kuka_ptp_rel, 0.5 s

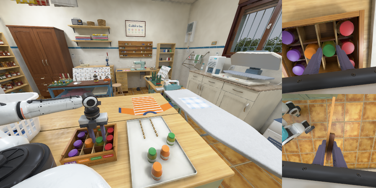R joints 147 64 -119 118 121 -101 4, 339 -300 296, 0 -1 -100, 73 -69 0, 19. L joints 85 115 -93 122 88 -83 64, 232 515 77, 0 0 -100, 84 -54 0, 45. Torso joints 392. Base. Head 46 25. Camera 135 66 545, 63 65 -42, 72 -70 0

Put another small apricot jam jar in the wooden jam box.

R: PTP_REL {A1 -0.02, A2 -0.13, A3 0.01, A4 -0.19, A5 0.05, A6 -0.03, A7 -0.07}
R: GRIP(0.0)
L: PTP_REL {A1 2.58, A2 -2.17, A3 10.90, A4 2.89, A5 6.24, A6 -11.61, A7 5.19}
L: GRIP(57.7)
